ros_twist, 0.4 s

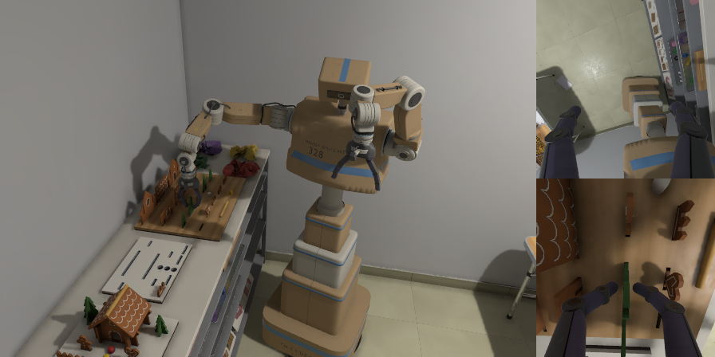R 396 -513 59, 0 0 -100, -30 95 0, 20, tips 0 -19 146, 0 18 147. L 399 187 400, 0 0 -100, 0 -100 0, 126, tips 0 75 146, 0 -74 147. Base. Camera 1567 453 1094, -77 -39 -51, -47 88 3

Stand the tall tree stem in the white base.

right_twist: {linear: {x: 0.000, y: 0.001, z: -0.028}, angular: {x: 0.00, y: 0.00, z: 0.00}}
right_gripper: {position: 0.020}
right_thumb: {thumb_x: 0.000, thumb_y: 0.000, thumb_z: 0.000}
right_index: {index_x: 0.000, index_y: 0.000, index_z: 0.000}
left_twist: {linear: {x: 0.000, y: 0.000, z: 0.000}, angular: {x: 0.00, y: 0.00, z: 0.00}}
left_gripper: {position: 0.126}
left_thumb: {thumb_x: 0.000, thumb_y: 0.000, thumb_z: 0.000}
left_index: {index_x: 0.000, index_y: 0.000, index_z: 0.000}
cmd_vel: {linear: {x: 0.000, y: 0.000}, angular: {z: 0.000}}
